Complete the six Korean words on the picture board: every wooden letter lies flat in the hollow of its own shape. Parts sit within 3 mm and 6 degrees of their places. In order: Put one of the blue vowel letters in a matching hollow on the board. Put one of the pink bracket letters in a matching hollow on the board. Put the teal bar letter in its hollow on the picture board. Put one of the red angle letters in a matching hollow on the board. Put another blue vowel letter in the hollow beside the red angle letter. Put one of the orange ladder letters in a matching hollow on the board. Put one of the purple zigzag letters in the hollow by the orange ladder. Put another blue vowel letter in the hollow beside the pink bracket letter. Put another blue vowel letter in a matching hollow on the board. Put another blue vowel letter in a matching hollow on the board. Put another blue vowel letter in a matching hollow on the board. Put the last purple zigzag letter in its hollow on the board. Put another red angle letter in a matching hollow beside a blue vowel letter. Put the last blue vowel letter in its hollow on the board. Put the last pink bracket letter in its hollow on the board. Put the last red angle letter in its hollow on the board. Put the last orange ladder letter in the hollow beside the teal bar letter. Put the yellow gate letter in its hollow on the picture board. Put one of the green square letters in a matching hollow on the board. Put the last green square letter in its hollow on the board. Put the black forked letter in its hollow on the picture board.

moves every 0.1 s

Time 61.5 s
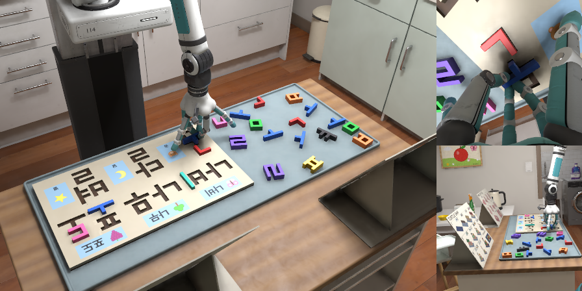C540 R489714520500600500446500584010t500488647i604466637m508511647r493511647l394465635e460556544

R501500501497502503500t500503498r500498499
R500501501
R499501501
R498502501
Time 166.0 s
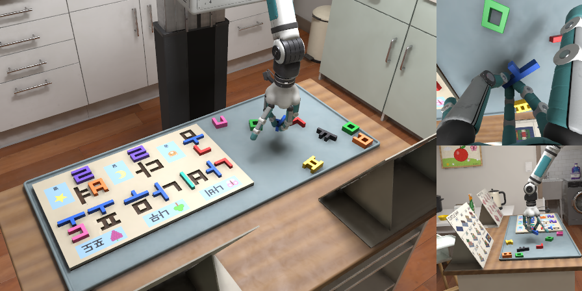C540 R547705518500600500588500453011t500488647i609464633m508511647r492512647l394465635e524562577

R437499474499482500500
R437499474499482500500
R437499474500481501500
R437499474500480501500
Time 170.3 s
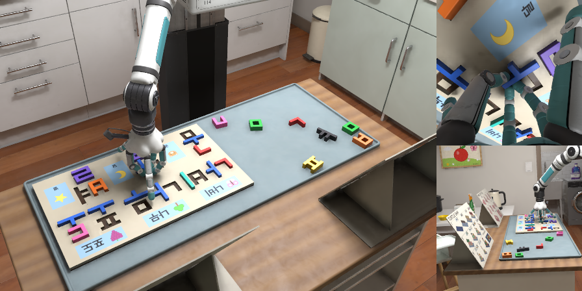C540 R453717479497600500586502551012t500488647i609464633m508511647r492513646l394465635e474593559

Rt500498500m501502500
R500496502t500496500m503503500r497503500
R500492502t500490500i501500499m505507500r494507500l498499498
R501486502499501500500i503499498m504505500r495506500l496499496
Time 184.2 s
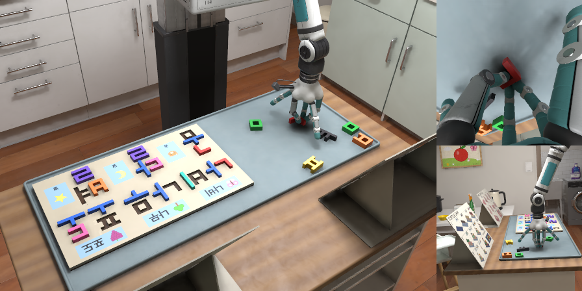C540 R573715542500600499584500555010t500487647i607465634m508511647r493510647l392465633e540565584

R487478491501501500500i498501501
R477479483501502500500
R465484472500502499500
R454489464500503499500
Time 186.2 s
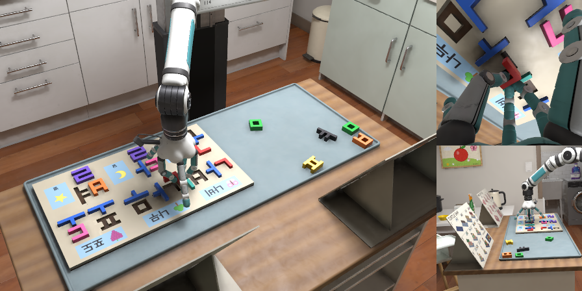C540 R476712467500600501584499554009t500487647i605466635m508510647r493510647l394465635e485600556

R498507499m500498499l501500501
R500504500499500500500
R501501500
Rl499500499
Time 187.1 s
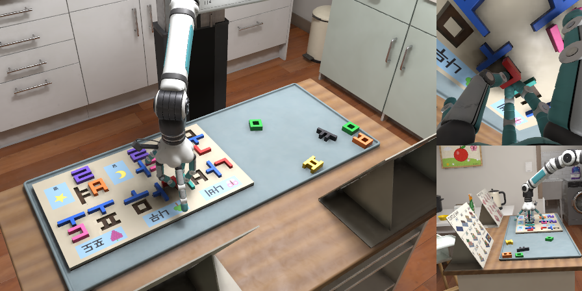C540 R475714467500600500584500554009t500487647i605466635m508510646r493510647l394466635e485602556

hold
R501499502
R501499502
hold
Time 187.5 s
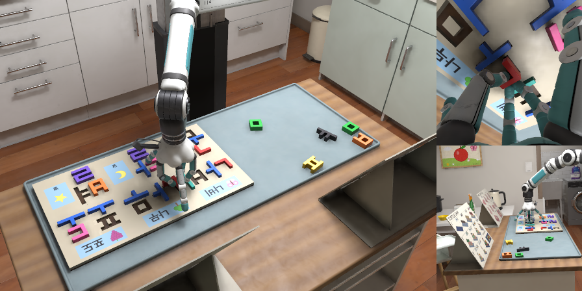C540 R476714467500600500584500554009t500487647i605466635m508510646r493510647l395466635e485602556

hold
R500500501499500501500
R500501501498500501500
R501502501
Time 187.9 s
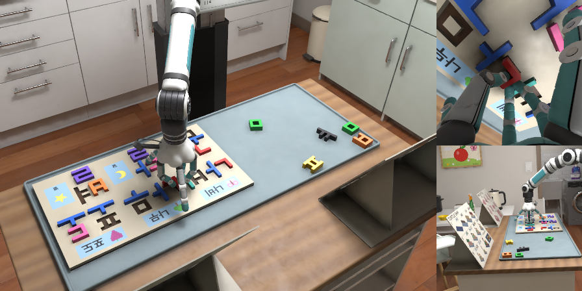C540 R476715467499600498584501554009t500487647i605466635m508510646r493510647l395466635e485601556

R500503501
R500504502
R500503501
hold
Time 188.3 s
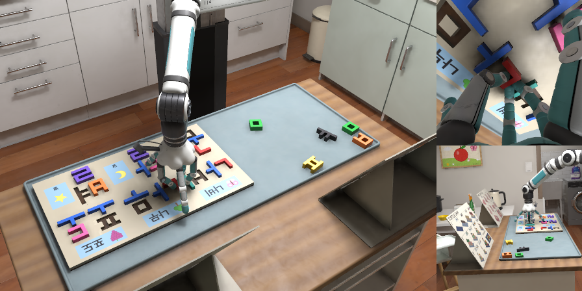C540 R476717467499600498584501554009t500487647i605466635m508510646r493510647l395466635e485602556

hold
hold
R500500502t500502499m500499500r500499500
Rt500499500m500499500r500499500
Rm500501500r500501500
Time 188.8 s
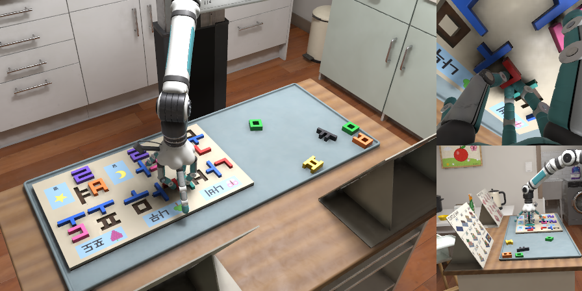C540 R476717467499600498584501554010t500486647i605466635m508510647r493510647l395466635e485602556

Rt500499500m501501500r499501500
R500500501t500499500r499502500
Rt500498500m501502500
R500497501t500494500m504505500r496505500
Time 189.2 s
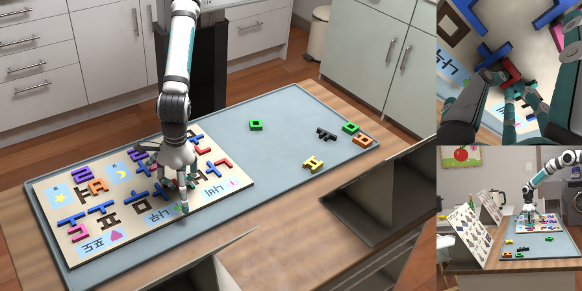C540 R476717467499600498584501554013t500485647i605466635m509512646r492511647l395466635e485603556

R500494501t500491500i504499497m506508500r494508500l496499497
R500489501t500494500i505498496m504505500r495506500l495498496
R500486501i505498496m501502500r498503500l495498496
R500486502t500501499i504499497l496499497
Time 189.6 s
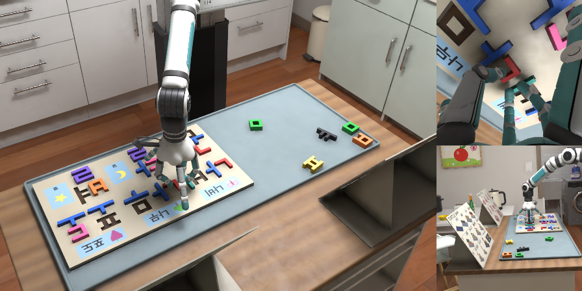C540 R476713467499600498584501554028t500478647i610464631m513517646r487518646l390464631e485599556

R500488502t500501500i503499498r500499500
R500492501
hold
hold
R504497502500501500500t500498499m501501500r499502500
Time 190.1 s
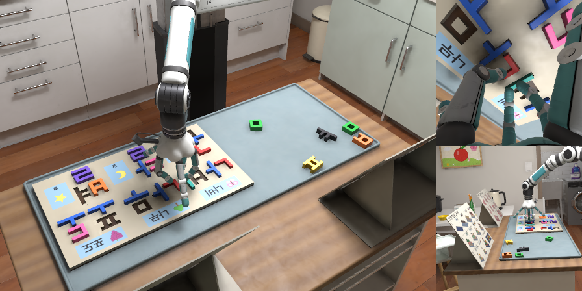C540 R476710467499600498584501554026t500479647i613463629m513517646r487517646l388464630e485597557

R509495504500503500500t500495499m503504500r497504500l500500499
R520493509499506500500t500492500m505507500r495507500
R533491514500510500500t500490500m506509500r494509500
R548491519500514500500t500490500m506509500r494509500
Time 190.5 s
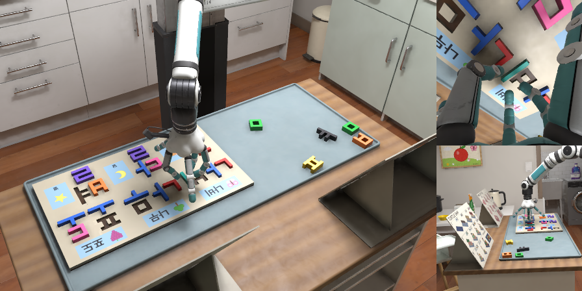C540 R484708470499600498589501545042t500471646i613463629m517523646r483523646l388464629e489590558

R559492522500517500500l500500501
R564494525500518500500
R564497525500518499500l500500501
R564498525500518499500
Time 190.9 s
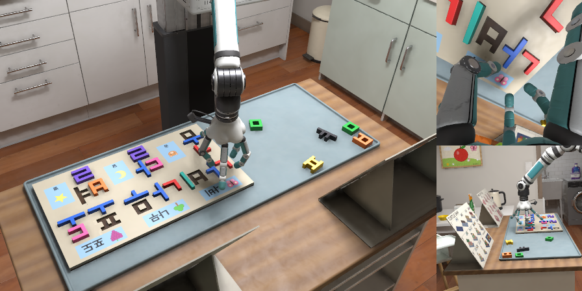C540 R512706480499600498598501520056t500464646i613463629m521529646r479529646l387463629e503580561

R564499525501518499500
R565499525501518499500l499500499
R565499525500518499500
R564499525500518499500l498499498
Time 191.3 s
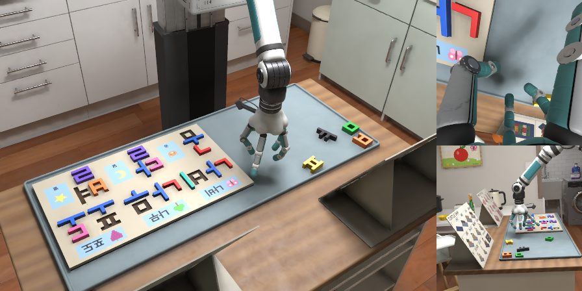C540 R537706488499600499600501496056t500464646i613463629m521529646r479529646l389464631e518577566

R564499525500518499500
R564499525500518499500
R564499525501518499500
R563499525501518499500
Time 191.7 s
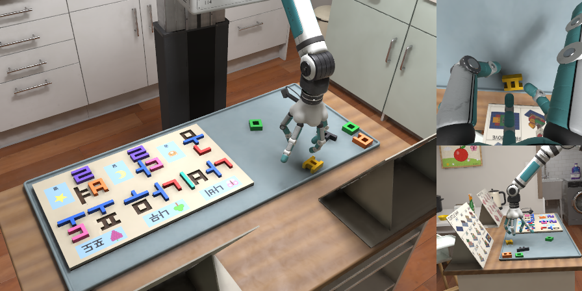C540 R570706500499600499594500466056t500464646i613463629m521529646r479529646l387463629e533578571

R563500524500518500500
R564503524500518500500
R563505524500518499500
R560506524500518499500
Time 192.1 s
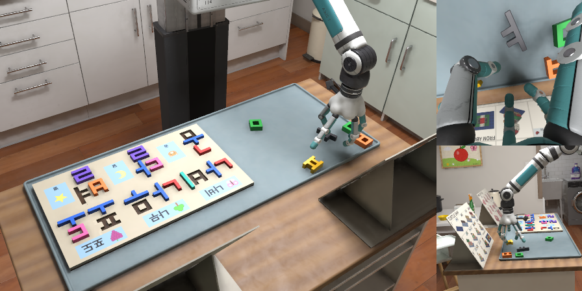C540 R599707510499600499581501441056t500464646i613463629m521529646r479529646l387463629e547586577

R555507522500517499500
R544508517500514499500
R530508512500510499500
R515505506500505499500
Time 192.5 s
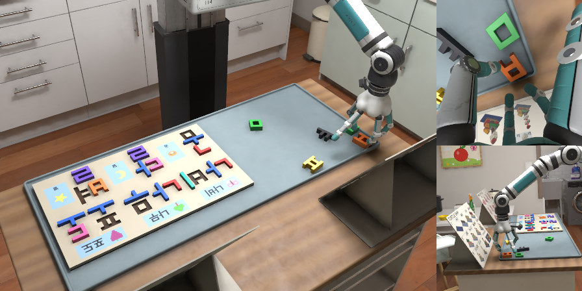C540 R618711517499600500568501426056t500464646i613463629m521529646r479529646l387463629e556599581

R505502503
R500500501
R499500501500500499500
hold
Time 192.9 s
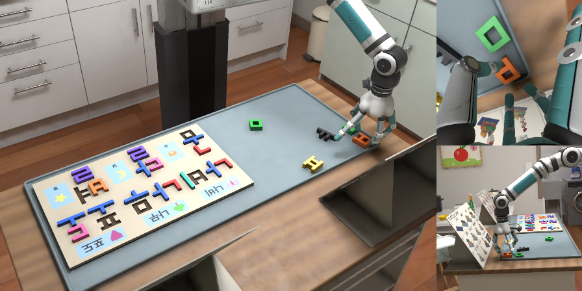C540 R621712518499600500566500425056t500464646i613463629m521529646r479529646l387463629e557601582

R498499500
hold
hold
R498498500
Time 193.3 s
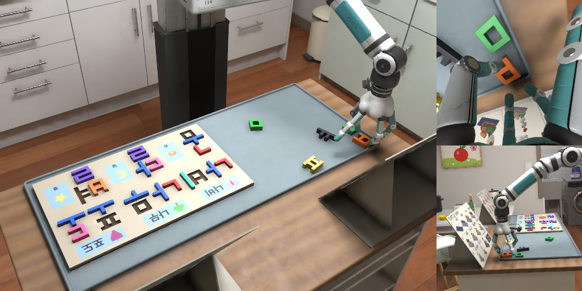C540 R620712518500600500566500425056t500464646i613463629m521529646r479529646l387463629e557600582

R497498500
R497499500
hold
hold
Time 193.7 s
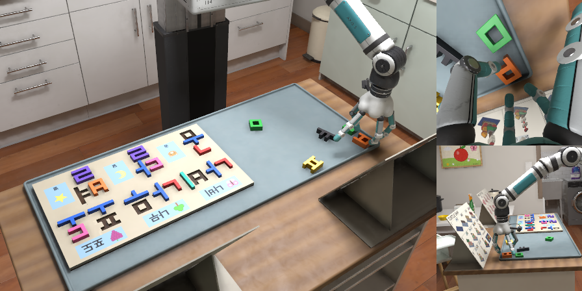C540 R620712518500600500566500425056t500464646i613463629m521529646r479529646l387463629e556600581

R499504500
R499510500t500504500m498497500r502497500
R498512501r502496500
R499510501t500504500m498497500r502496500
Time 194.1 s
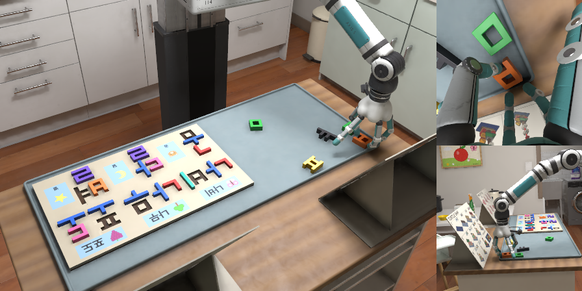C540 R620717518500600500566500425050t500468646i613463629m519527646r481526646l387463629e557604581

R499506501t500504500m498497500r503496500
R498502500t500504500m498497500r503497500
R498500500t500504500m498497500r503497500
Rt500504500m498497500r503496500
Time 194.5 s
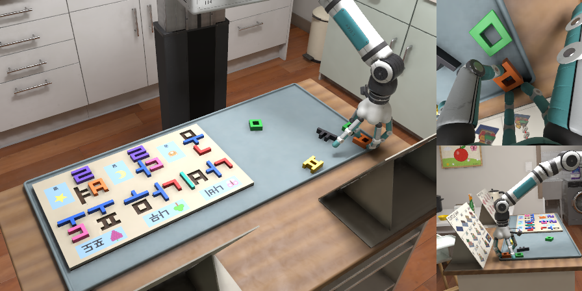C540 R620718517500600500566500425041t500472646i613463629m517524646r483523646l387463629e557605581

Rt500504500m498497500
Rt500499500m498497500r499500500
R498497502t500501500m499500500r501499500
R498492502t500503499i498501501m499499499r502497499l502501502
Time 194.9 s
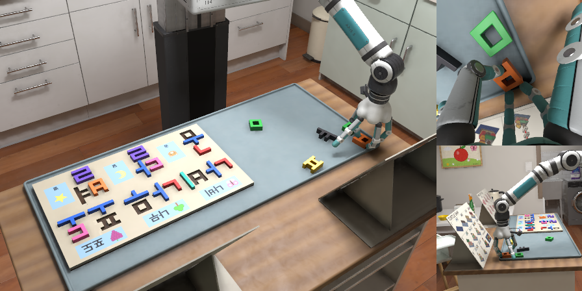C540 R620717518500600500566500425039t500473647i613463629m516523646r484522647l387463629e557605581

R498485501500501500500t500504498i497501503m500499499l504501503
R496480500500502500500t500503499i496501503m499498499l504501504
R488478497500507500500i494502505l504501504
R479479494500514500500t500498501i503499497m500501501r500500501l497499497
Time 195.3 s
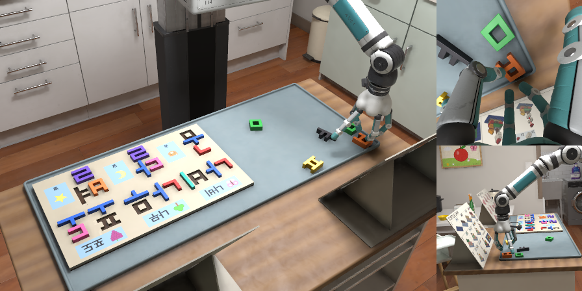C540 R617709517500600499559500420033t500476646i607465634m515521645r486520646l391464633e555597581

R466483490500522500500t500502501m499498501r502497501
R454488486501530500500t500503501m498498501
R444493483501538500500t500504500m498496500r503496500
R439497482500543500500t500505500m497496500r503495500
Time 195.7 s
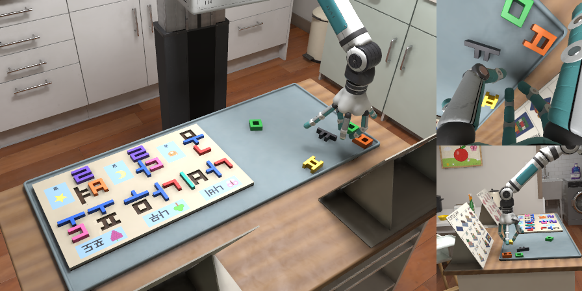C540 R596705511500600500513500401027t500479646i613463629m514519647r488517647l391464633e547585577

R445499484500539500500t500505500m497496500r503495500
R469499491500521500500t500505500m497496500r503495499
Rt500505500m497496500r504495499
Rt500505500m497496500r504496500
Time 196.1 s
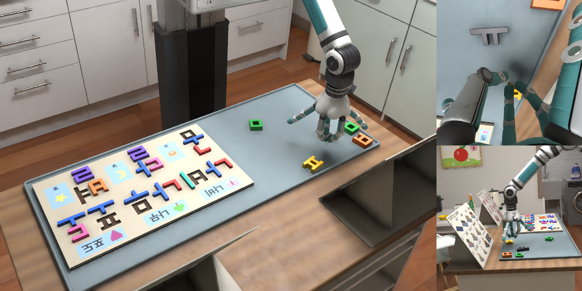C540 R585705507500600500486500401014t500486647i613463629m510514647r492511647l391464633e540580575

R499499501500500500500t500505500m497496500r503496500
Rt500505500m497495500r503496500
Rt500505500m497495500r503495500
Rt500505500m496495499r504495502
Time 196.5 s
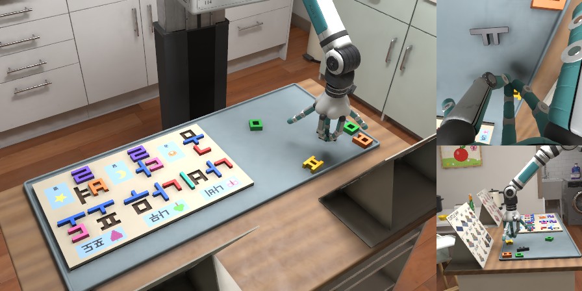C540 R585705507500600500486500401003t500492647i613463629m508509648r494507648l391464633e540580574

Rt500497500m499499499r502498502
R501499501500498500500t500493500m501503499r497506499
R505499502500496500500t500490499m503507499r493511498
R515499506500489500500t500489500m505509500r493511498
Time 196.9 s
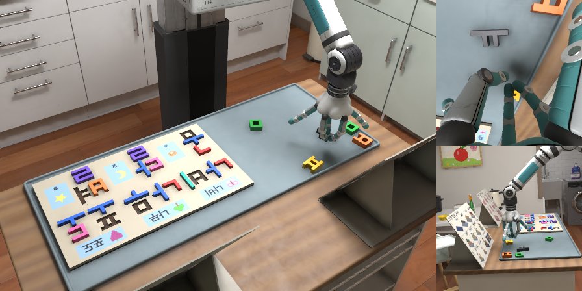C540 R587705508500600501491501400015t500484646i613463629m509512646r491512648l391464633e540580575

R526500509500481499500t500489500m507510500r493511499
R538502512500473499500t500489500m507510500r493510499
R546505516499467500500t500490500m506509500r494509499
R549507517499465500500
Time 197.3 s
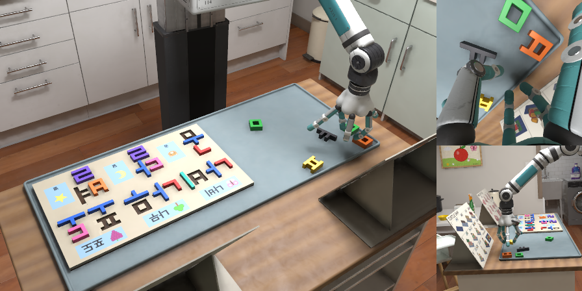C540 R602707512500600500527500404039t500472646i613463629m516522646r484522646l391464633e548587578

R546509516500467500500
R536509512500475499500
R524508509500483499500
R512505505500490499500
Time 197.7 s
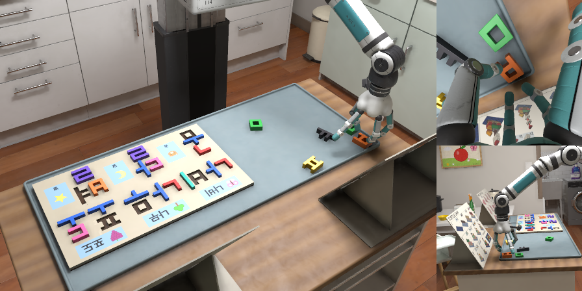C540 R620711518500600500564500423046t500469647i613463629m518525646r482525646l391464633e556598581

R504503502
hold
hold
R499499501500500500500
hold
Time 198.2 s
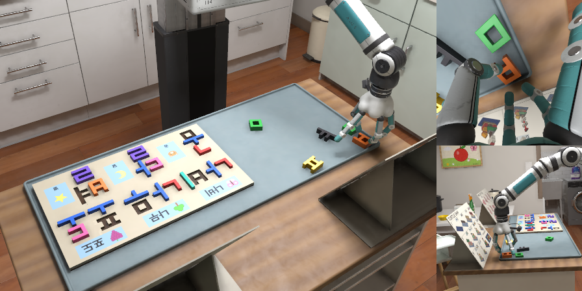C540 R620712518500600500565500424046t500469647i613463629m518526646r482525646l391464633e556600581

hold
R498499500
hold
R498502500
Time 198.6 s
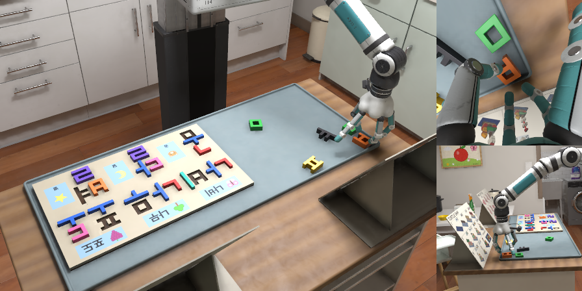C540 R620712518500600500565500424046t500469647i613463629m518526646r482525646l391464633e556601581

R498507500
R497510501
R498510501
R499507500
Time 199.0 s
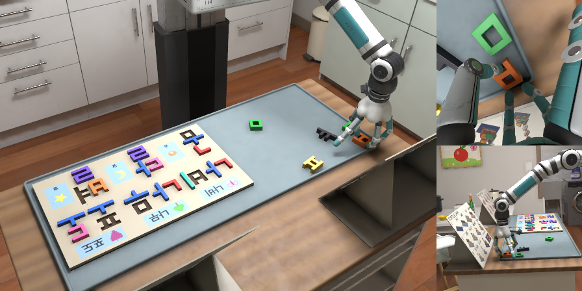C540 R620717518500600500565500424046t500469647i613463629m518526646r482525646l391464633e556604581

R499505500
R498502501
R496500503500499500500
R496500504r499501501
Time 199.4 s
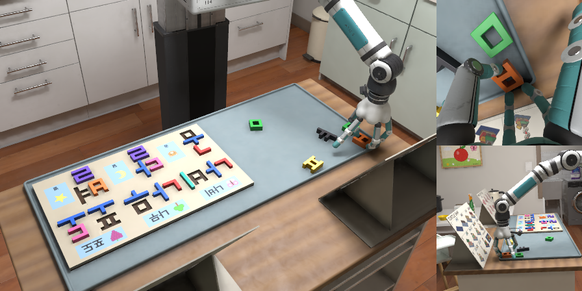C540 R620718518500600500566500425046t500469647i613463629m518526646r482525646l391464633e556604581

R496500503500500500500m501499501
R496500503
R495501504
R495501504
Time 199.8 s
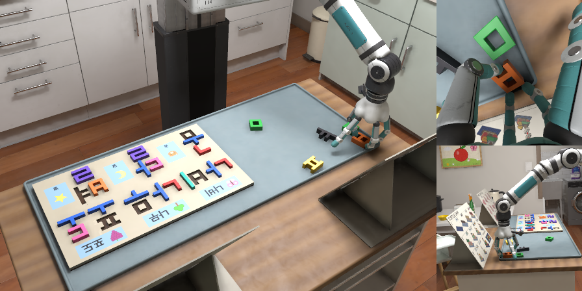C540 R619718519501600500566499424047t500469647i613463629m519525647r482527647l391464633e556602581

R496502504
R497502504m500500499r499498500
hold
R497502503
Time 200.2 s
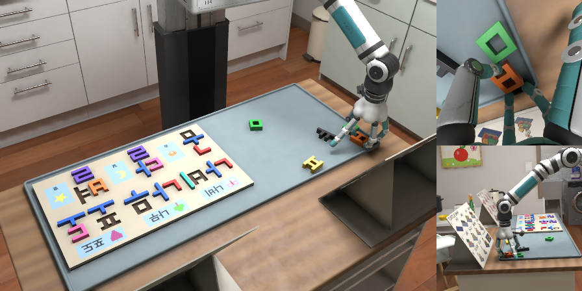C540 R618718520500600500566500424047t500469647i613463629m519525646r482525646l391464633e556601581

hold
hold
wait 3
Rr499500501
R499499501
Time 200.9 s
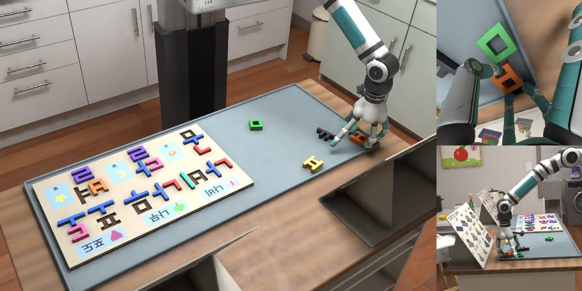C540 R618719520500600500565500424046t500469647i613463629m519525646r482525646l391464633e556601581

Rr500501501
hold
R499499500t500502500m499499500r502499500
Rt500505500m497497500r504496499
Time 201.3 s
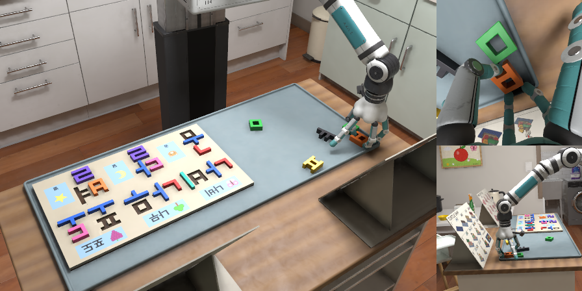C540 R618719520500600500565500424045t500470647i613463629m518525646r482524647l391464633e556601581

Rt500505500r504496499
Rt500505500m497497500r504496500
Rt500500499m497496500r500501500
Rt500503499i500500501m500499500r501498499
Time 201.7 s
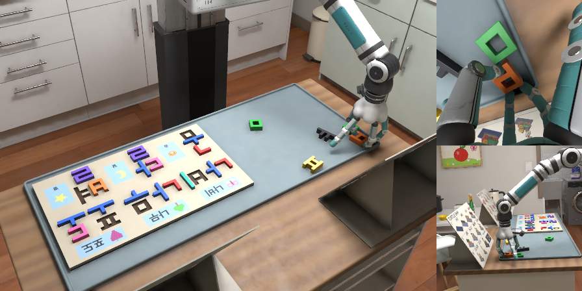C540 R618719520500600500565500424039t500472647i613463629m515522647r485522647l391464633e556602581

Rt500504498i496501504m500498499r501497498l499500499
Ri494502505r501496499l500501500
Ri495502504l501500501
Rt500504499i498501502
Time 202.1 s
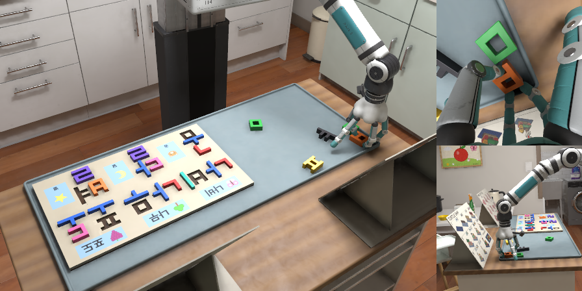C540 R618719520500600500565500424038t500473647i607465634m516523646r485522647l394465635e556602581

Ri495502504l499500499
hold
R499498501i498501501
R499495501i498500501l502500501
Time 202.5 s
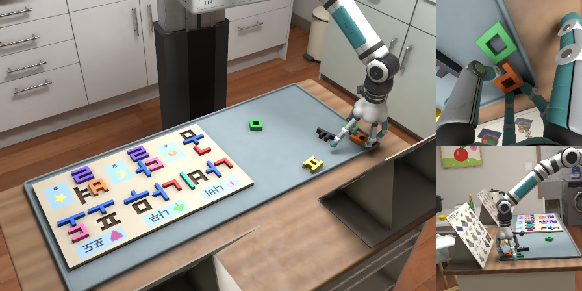C540 R618718520500600500565500424038t500473647i604467637m516523646r485522647l393466635e556601581

R499490501l503501502
R497484500l504501503
R495480499500502500500
R489478497500507500500
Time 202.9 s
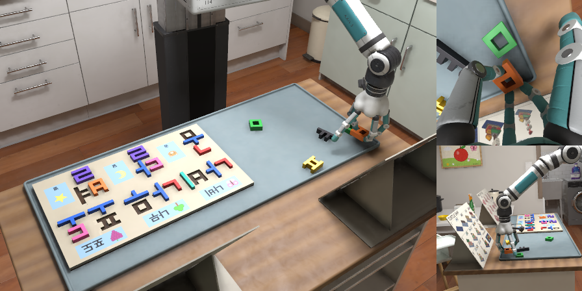C540 R617712520500600500564500423038t500473647i603466637m516523646r485522647l397467637e556596582

R480479494500514500500
R467482490500523500500
R455488486500531500500
R445494482500537500500
